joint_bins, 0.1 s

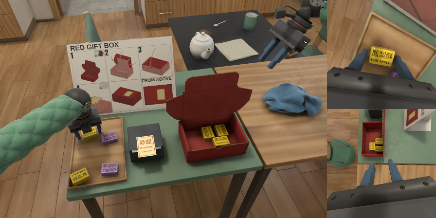R joints 107 47 -87 80 -55 90 -63, 867 -269 1101, -4 52 -86, 98 17 6, 34. L joints 113 44 -125 85 99 -66 48, 934 364 825, 21 4 -98, 20 -98 0, 69. Torso joints 467. Base. Camera 267 191 1566, 70 -13 -71, -20 -98 -2

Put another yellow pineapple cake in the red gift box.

128 128 128 128 128 128 128 78 128 128 128 128 128 128 128 82 128 128 128 128
